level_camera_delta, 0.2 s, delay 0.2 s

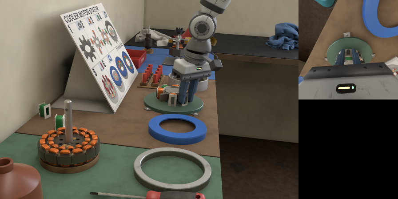R 126 344 964, -10 98 14, -81 0 -58, 22. Camera 382, 2 34 94, 100 -5 0

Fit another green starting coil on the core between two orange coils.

R499502501500500500515
